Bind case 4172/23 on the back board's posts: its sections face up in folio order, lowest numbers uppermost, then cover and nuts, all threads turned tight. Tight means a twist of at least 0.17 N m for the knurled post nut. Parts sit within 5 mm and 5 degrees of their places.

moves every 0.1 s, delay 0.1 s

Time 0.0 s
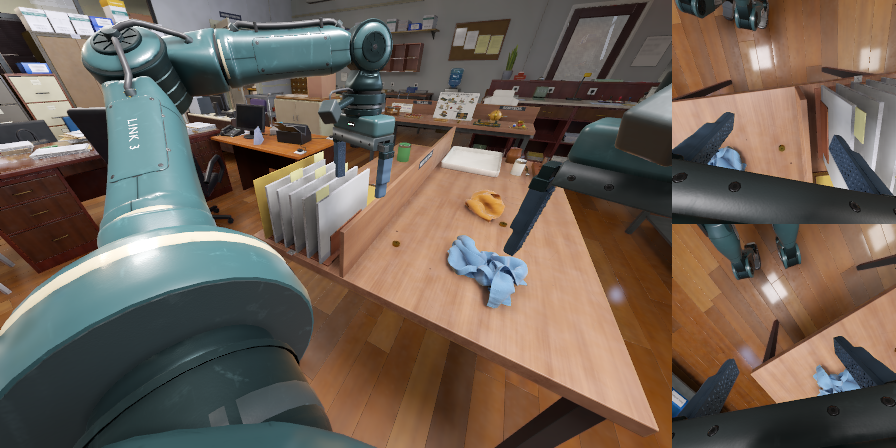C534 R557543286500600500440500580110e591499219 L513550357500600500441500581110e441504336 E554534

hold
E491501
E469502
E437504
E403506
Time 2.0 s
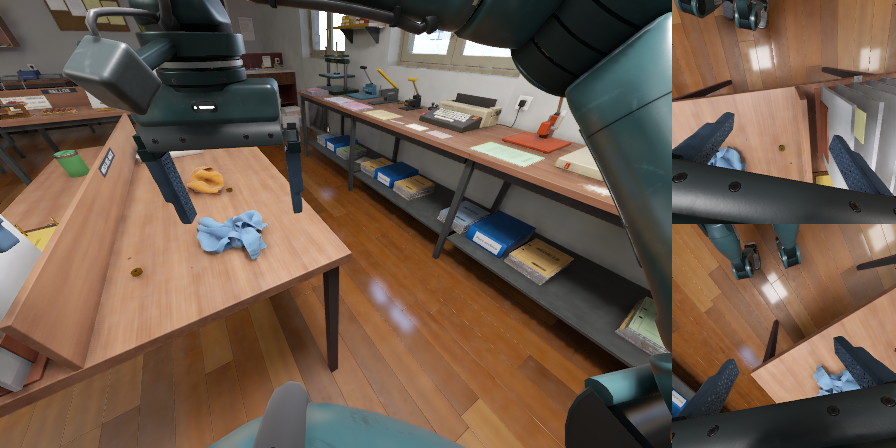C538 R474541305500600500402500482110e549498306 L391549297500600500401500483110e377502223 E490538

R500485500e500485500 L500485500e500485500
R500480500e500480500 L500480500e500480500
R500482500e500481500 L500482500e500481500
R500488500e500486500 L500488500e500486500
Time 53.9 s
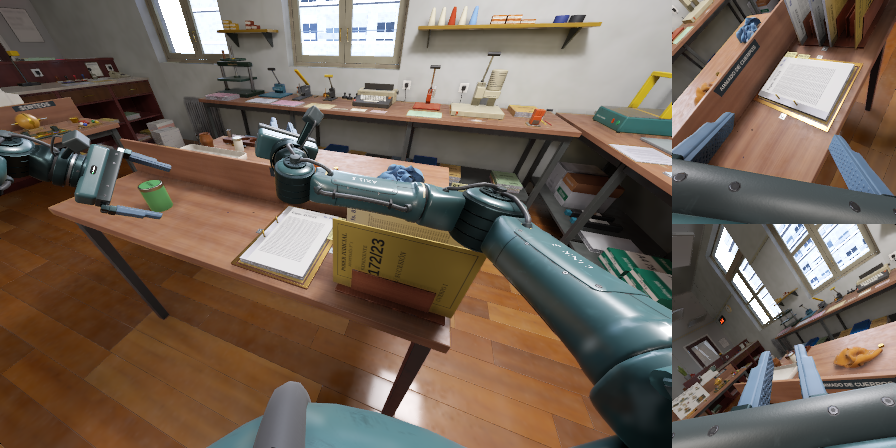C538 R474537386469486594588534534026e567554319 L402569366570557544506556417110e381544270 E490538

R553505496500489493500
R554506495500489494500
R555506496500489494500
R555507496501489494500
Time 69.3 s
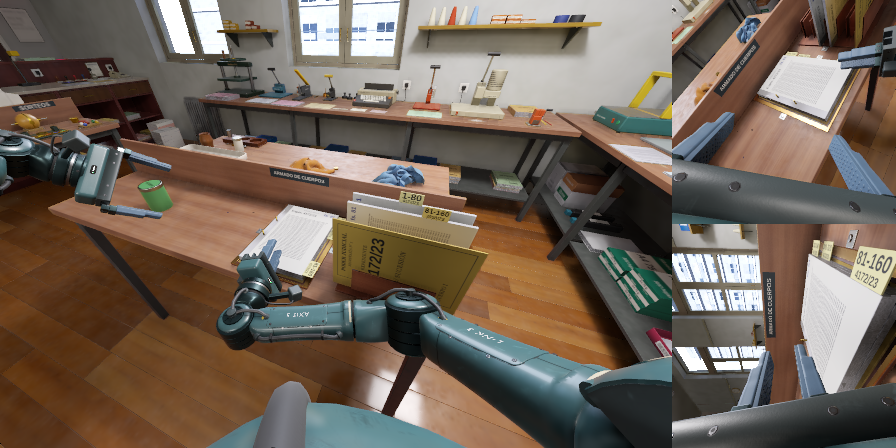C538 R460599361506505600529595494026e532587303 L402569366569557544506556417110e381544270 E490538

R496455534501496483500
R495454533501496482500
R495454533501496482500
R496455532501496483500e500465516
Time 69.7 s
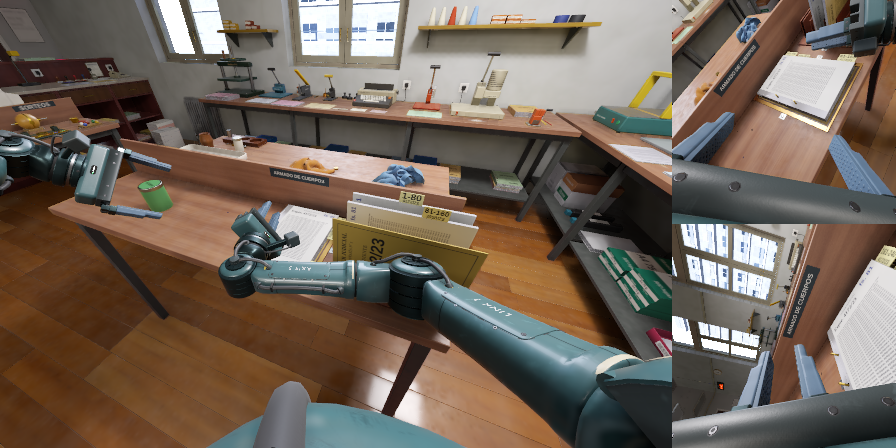C538 R459580375501502600553585497026e533575310 L402569366569557544506556417110e380544270 E490538

R499458530501496484500
R502460527501495484500
R507465524502494484500
R512468519503492485500
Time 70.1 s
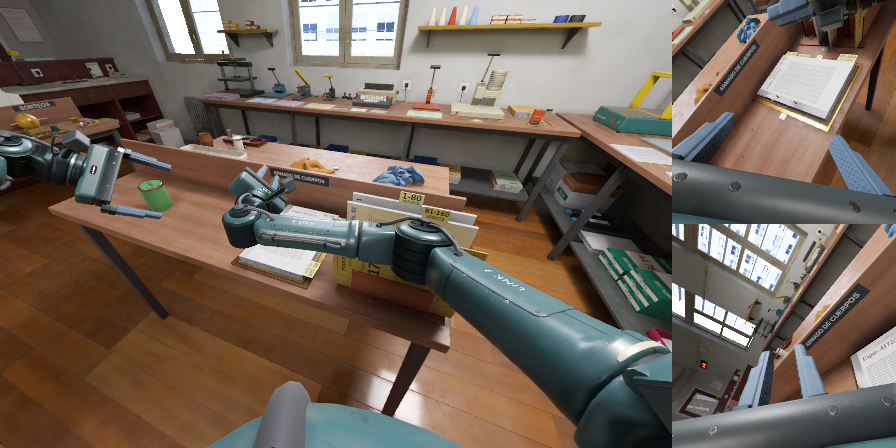C538 R459560388494501600574568504026e536562316 L402569366569557544506556417110e381544270 E490538

R518474514503491486500
R523479510502490488500
R528484506503489488500
R533487501503488489500
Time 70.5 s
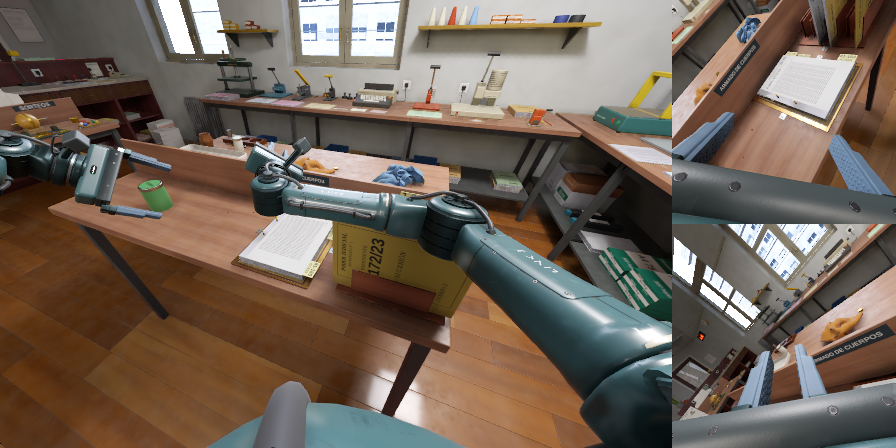C538 R467552392482499598583554516026e553556320 L402569366570557544506556417110e381544270 E490538

R539493495503487490500
R544496491503486490500e569487492
R547500488504485491500
R550501486504484491500
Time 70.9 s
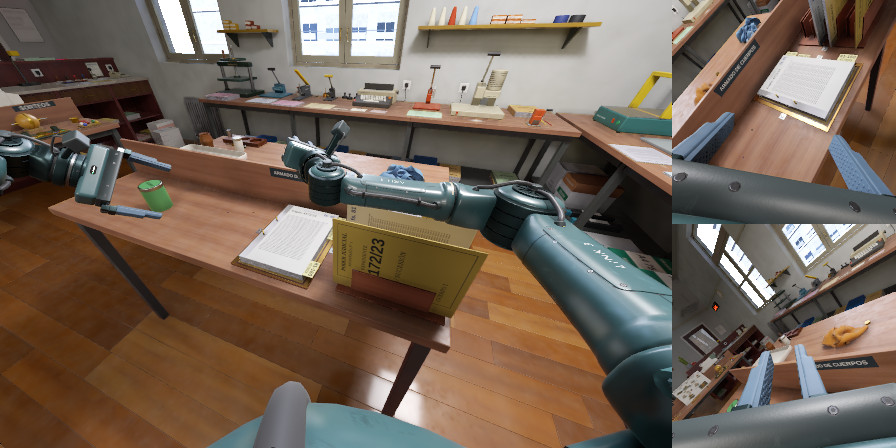C538 R483548390463498593585540535026e580551317 L402569366570557544506556417110e381544270 E490538

R550503485503484491500
R551503485503484491500
R551503484504484492500
R552503484504483492500
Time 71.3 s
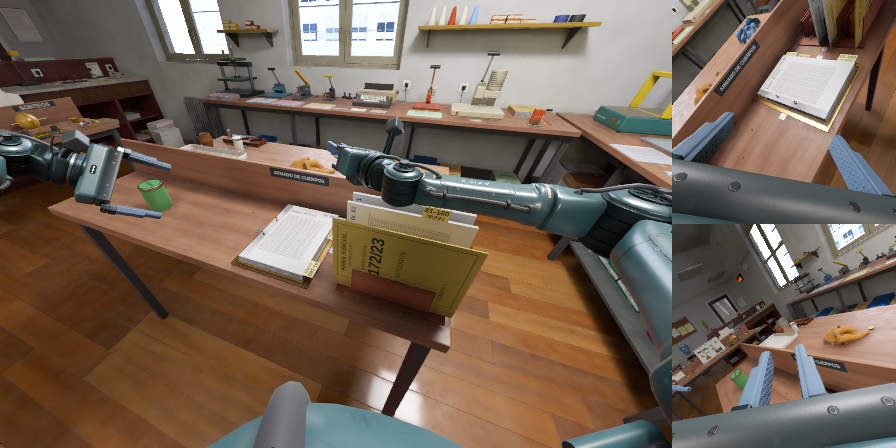C538 R504549384443500582579526556026e607548302 L402569366570557544506556417110e381544270 E490538

R551503484503483492500
R551502485504484491500
R552503484504484491500
R551504484504484491500
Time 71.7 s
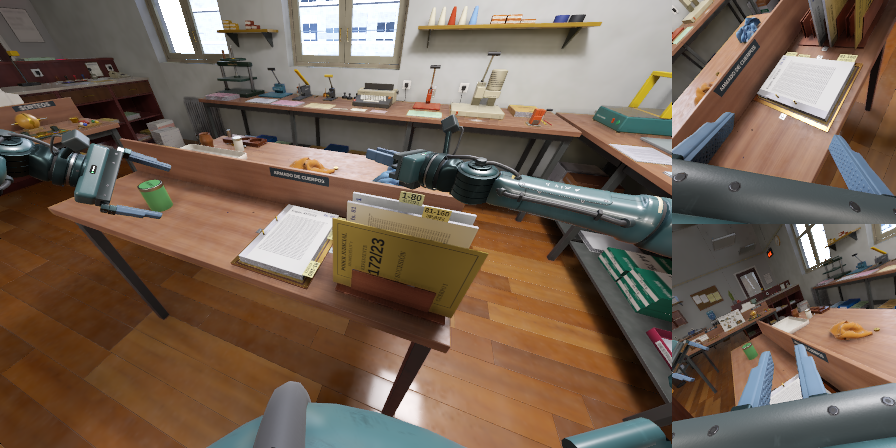C538 R526551377425504566566513574026e622545284 L402569366570557544506556417110e380544270 E490538

R551504484503484492500
R551504483503484492500
R550507482503485492500
R549510480502487492500
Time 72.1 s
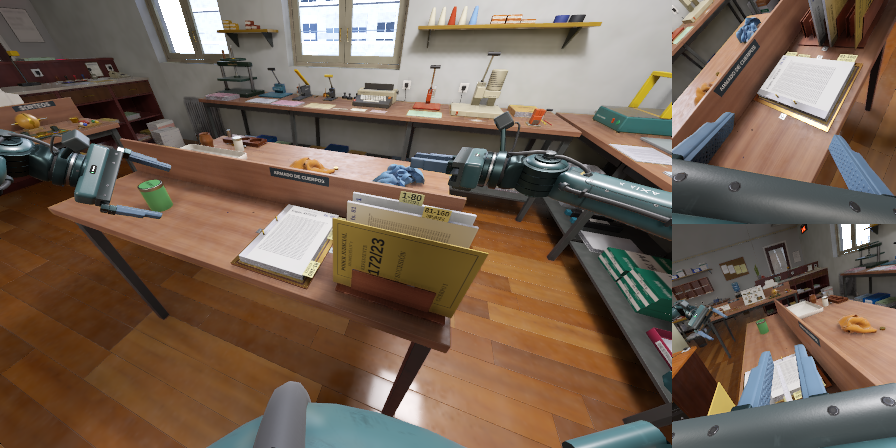C538 R551553369412512546547501588026e628545273 L402569366570557544506556417110e381544270 E490538

R546516478500490492500
R542521477498493493500
R537524478497496494500
R531523480496498496500
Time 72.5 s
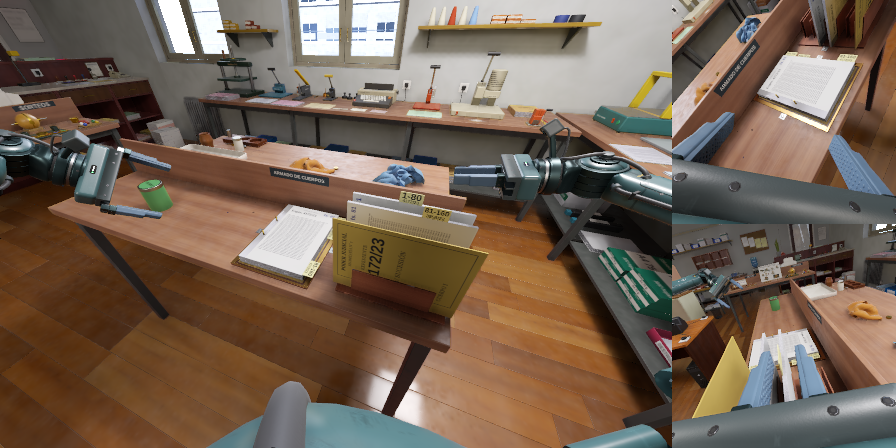C538 R567560361409520537537498593026e631544265 L402569366570557544506556417110e380544270 E490538

R522518485497499497500
R513511491498499498500
R506505496
R501502499
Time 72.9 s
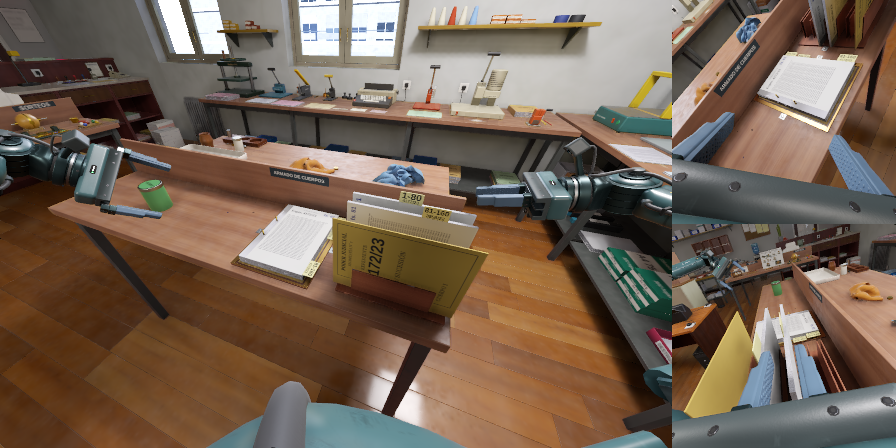C538 R576566355410525535536500593026e632544261 L402569366569557544506556417110e380544270 E490538

hold
hold
R499508500
R499517500500500499500
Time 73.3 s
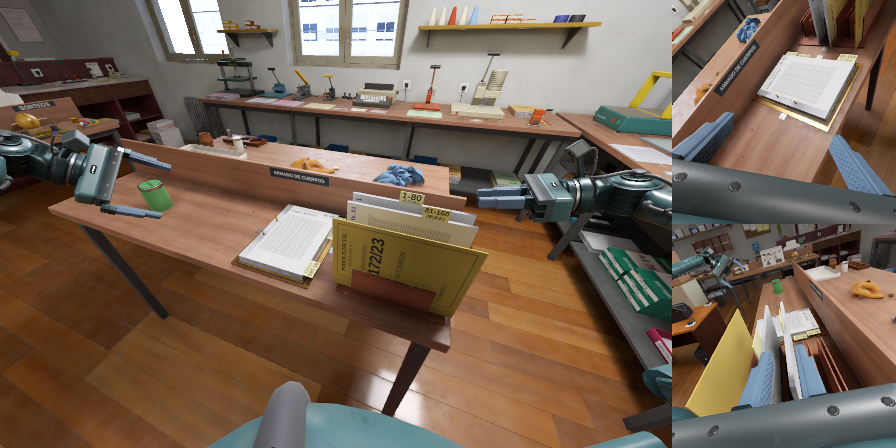C538 R576567355410525535536500593026e632544261 L402569366569557544506556417110e381544270 E490538

R499527501
R499534501
R498539501
R498540501
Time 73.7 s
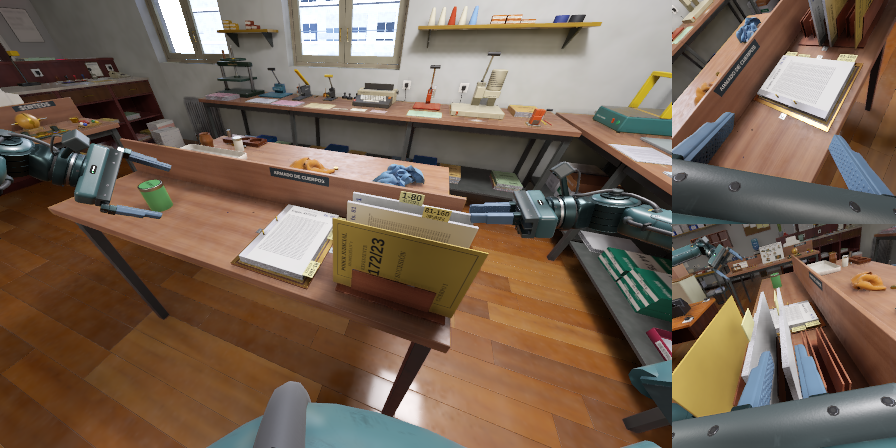C538 R575581355410526535536500593026e631545264 L402569366569557544506556417110e381544270 E490538

R498538501
R499535501
R499527501
R499516501
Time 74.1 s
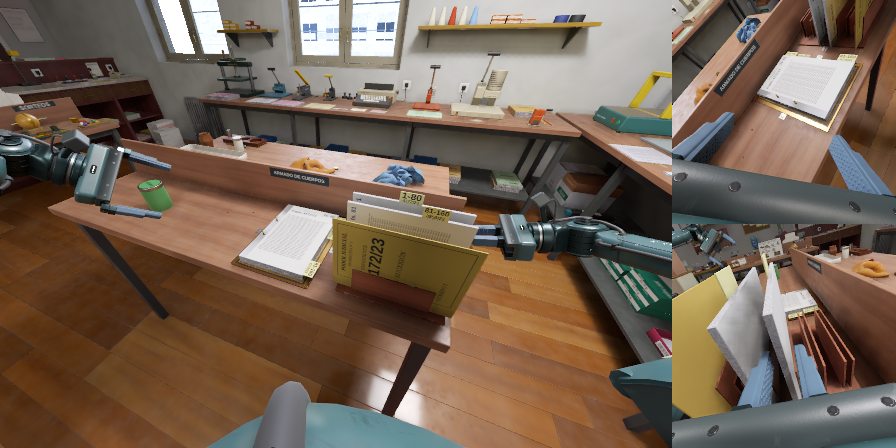C538 R574595356410526535536500593026e629549268 L402569366569557544506556417110e380544270 E490538

R499508500
hold
hold
R500499500500500500474
